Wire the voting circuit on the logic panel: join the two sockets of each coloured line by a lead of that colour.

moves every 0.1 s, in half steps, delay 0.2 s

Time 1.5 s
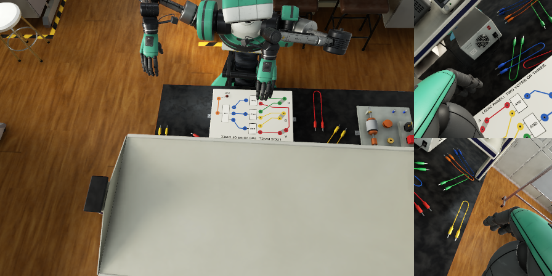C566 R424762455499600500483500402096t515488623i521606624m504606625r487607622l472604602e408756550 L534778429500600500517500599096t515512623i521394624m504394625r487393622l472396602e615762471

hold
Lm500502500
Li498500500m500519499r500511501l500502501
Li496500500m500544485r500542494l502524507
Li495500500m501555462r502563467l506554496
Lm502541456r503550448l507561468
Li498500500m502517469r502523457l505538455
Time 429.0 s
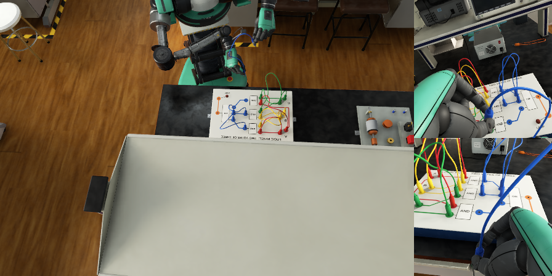C566 R520825482555581480470497405000t516536624i517558625m507545563r490543556l478542551e420795486 L532765481467592479489518598001t515465624i516442626m507455563r490457556l478458551e591776563

B509531490
B507525492
B505518494
B503512496
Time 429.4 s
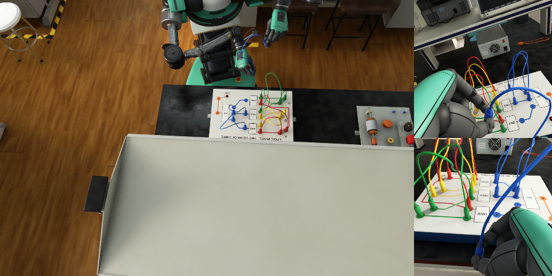C566 R531825479554581479467497406000t516536624i517558625m507545563r490543556l478542551e433795487 L544765478467592480492518598001t515465624i516442626m507455563r490457556l478458551e606776558

hold
hold
hold
hold
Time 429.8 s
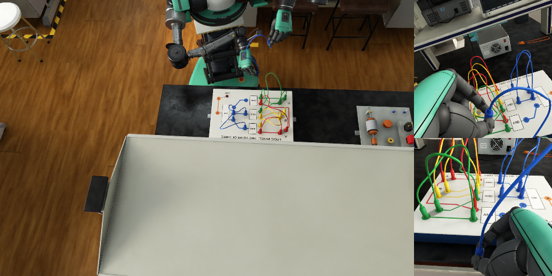C566 R535825479554581478466497406000t516536624i517558625m507545563r490543556l478542551e437795487 L547765478467592481493518598001t515465624i516442626m507455563r490457556l478458551e612776556

hold
hold
hold
hold
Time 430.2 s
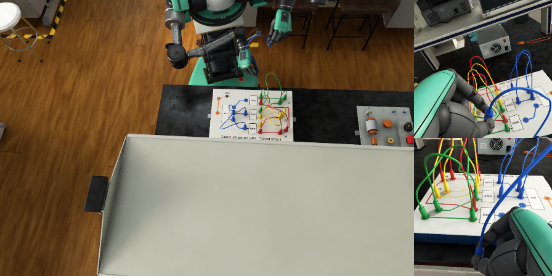C566 R534825479554581478466497406000t516536624i517558625m507545563r490543556l478542551e437795487 L546765478467592481493518598001t515465624i516442626m507455563r490457556l478458551e612776556

R489498494500496500500 L488510496500494503500
R478498485500492497500 L474526487499488507500
R464496474501488496500 L457546477501480511500
R452496464501484496500 L444560468502472517500
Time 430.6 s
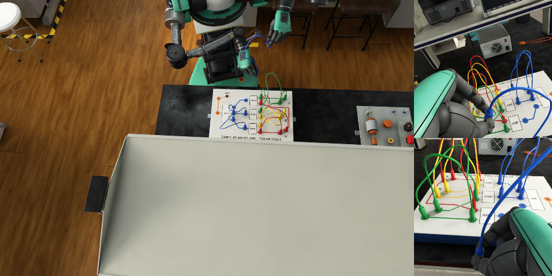C566 R533825478555581479468497405000t516536624i517558625m507545563r490543556l478542551e436795487 L545766477466592480490518598001t515465624i516442626m507455563r490457556l478458551e611776556

R439494455502480494500e390490517 L430572463502464520500
R428494449501476493500e374486531 L421582461501460521500
R422492441501474493500e371486544 L424588463504460521500i502510497
R417494437502472491500e378484554 L432594467508460522500t502489497i502512496
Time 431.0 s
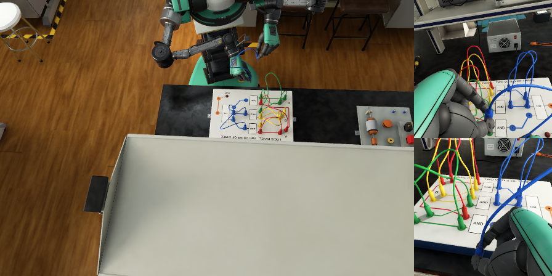C566 R523824470560579487480499402000t516536624i517558625m507545563r490543556l478542551e419794489 L532779470460587473467514593001t515465624i516442626m507455563r490457556l478458551e608780549

R418494436502472491500e392480560 L445602477511460521500t502491498i502510497m500500499
R420494434502472491500 L455608483512460520500t502492498i501509497
R424492432502470491500 L467614487508460516500m499500500
R429494429502468491500 L478614485501460511500e463552473
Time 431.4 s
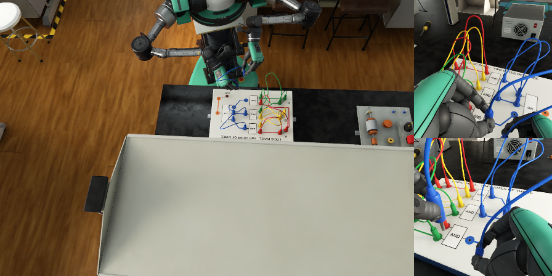C566 R506823458566575500500501400000t516536624i517558625m507545563r490543556l478542551e394791499 L519800463455582466441501581001t516465624i516442626m507455563r490457556l478458551e599787535

R445494428500468490500 L511580476491466505500t501490497i502511497
R462496429500468490500 L544540463483472499500i502510497
R480496435502468491500 L551520458486482499500t500492497i501509497
R492496445502470491500 L535520462492490501500
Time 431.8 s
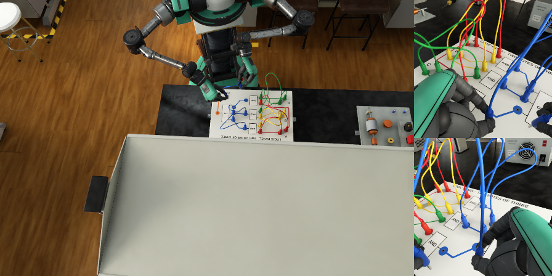C566 R492821444569571516522501402000t516536624i517558625m507545563r490543556l478542551e384787507 L518819458460578453422498563001t516465624i516443626m506455563r490457556l478458551e593797530

R497498462501476493500 L514526470
R499500476499484494500 L496532479
R499500489 L492520491498500499500
L497506498e498496496
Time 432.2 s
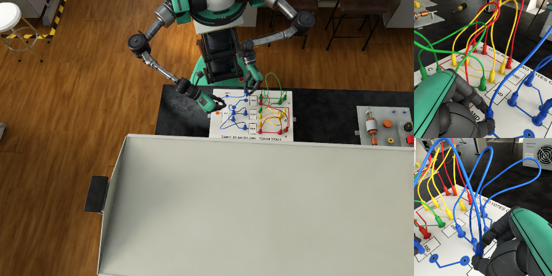C566 R490821434568567530540500408000t516536624i517558625m507545563r490543556l478542551e389791503 L524824450463575446418501557002t516465624i516443626m506455563r490457556l478458551e594800532

hold
hold
hold
hold
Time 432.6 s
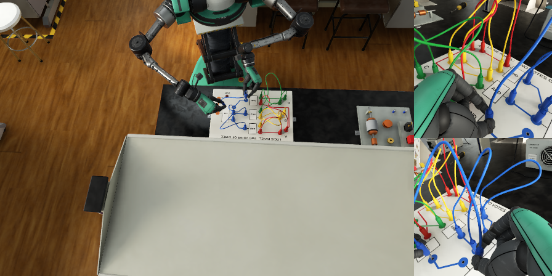C566 R490821433568566531541500409000t516536624i517558625m507545563r490543556l478542551e390792502 L523826449463575445418502557002t516465624i516443626m506455563r490457556l478458551e593800531

hold
L500498503
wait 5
L500500500500500497500
L498500499501500493500
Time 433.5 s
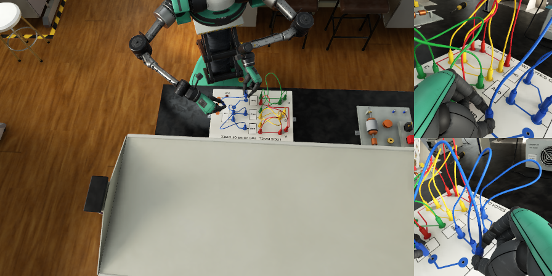C566 R490821433568566531541500409000t516536624i517558625m507545563r490543556l478542551e390792502 L523826450463575445418502557002t516465624i516443626m506455563r490457556l478458551e593800532

L498500499502500491500
L498500499502500491500
L500502500501500493500
L500502500
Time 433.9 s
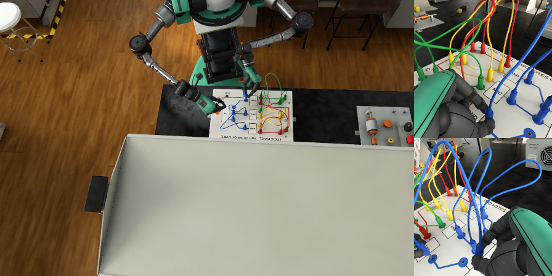C566 R490821433568566531541500409000t516536624i517558625m507545563r490543556l478542551e390792502 L523826449467577446418505557002t516465624i516443626m506455563r490457556l478458551e592800530

L500504500
L500506500
L500506500
L500506500
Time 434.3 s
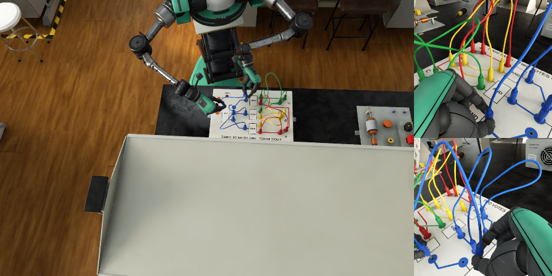C566 R490821433568566531541500409000t516536624i517558625m507545563r490543556l478542551e390792502 L523827449469578446418507557002t516465624i516443626m506455563r490457556l478458551e591799530

L500506500
L502506501
L502504501
L499504502
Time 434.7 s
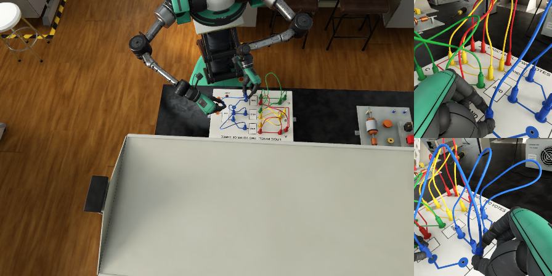C566 R490821433568566531541500409000t516536624i517558625m507545563r490543556l478542551e390792502 L523828449469578446418507557002t516465624i516443626m506455563r490457556l478458551e591800530

L499506502
L500506500
Lt500489497i502510497
L500504500t500488496i502512496
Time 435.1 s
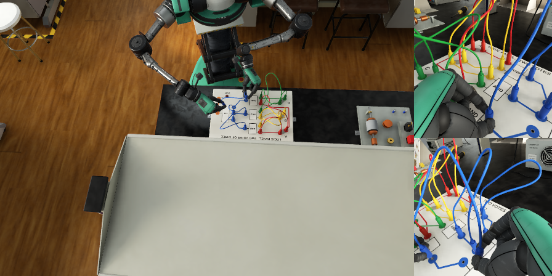C566 R490821433568566531541500409000t516536624i517558625m507545563r490543556l478542551e390792502 L523829449469578446418507557001t516465624i516443626m506455563r490457556l478458551e591801530

Lt500486496i502514495m501500500
Lt500485495i503516494
Lt500484494i503518493
L500504500t500482493i503520492
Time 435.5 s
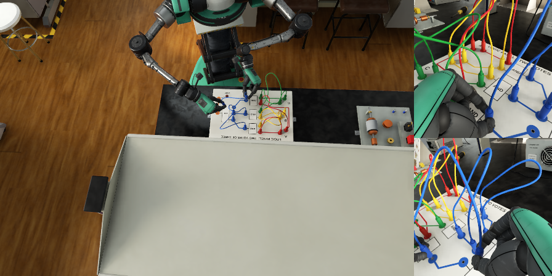C566 R490821433568566531541500409000t516536624i517558625m507545563r490543556l478542551e390792502 L523829449469578446418507557001t516464624i516443626m506455563r490457556l478458551e591801530

L500506500
L500508500
L500510500
L500512500
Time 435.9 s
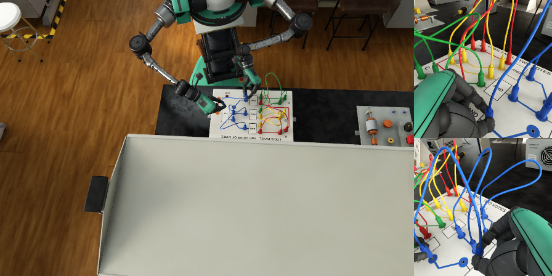C566 R490821433568566531541500409000t516536624i517558625m507545563r490543556l478542551e390792502 L523829449469578446418507557000t516464624i516443626m507455563r490457556l478458551e591801530

L500514500
L500510500
L500510500
hold
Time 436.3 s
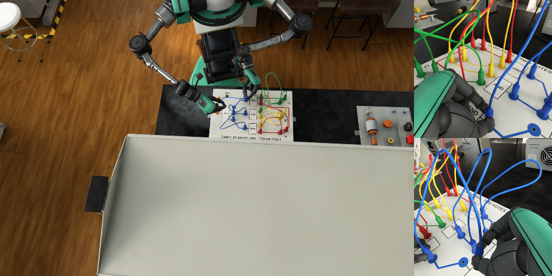C566 R490821433568566531541500409000t516536624i517558625m507545563r490543556l478542551e390792502 L523831449469578446418507557000t516464624i516443626m507455563r490457556l478458551e591802530

hold
R501500498 L500504500t500487496i503515495
L500498500501500498500t500496499i501505499
L498496499t500501500i500499500
L498492499504500498500t500501500
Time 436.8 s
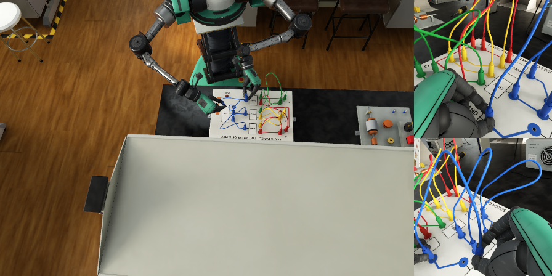C566 R490821433568566531541500409000t516536624i517558625m507545563r490543556l478542551e390792502 L523831449469578446418507557000t516464624i516443626m507455563r490457556l478458551e591802531

L497482498505500497500t500501499i499499499
L494474498505500497500t499499500i500505499m499502511r500503510l501503509e491480485
L494476498505500497500t500494499i502510498m499502509r500503509l501502507
L497484498505500497500t500495500m500501505r500501504l501501504
